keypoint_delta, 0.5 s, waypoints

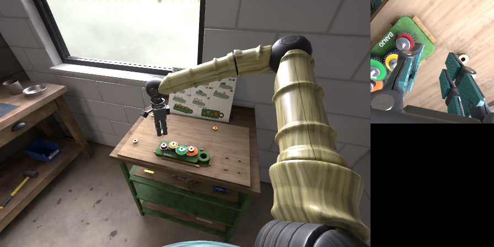R -122 558 622, 0 100 -1, -29 1 96, 38. Base. Head -29 40. Camera 675, 0 64 77, 100 0 0

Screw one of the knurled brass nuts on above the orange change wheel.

R482532570533501533463500472 B500500500 E500500
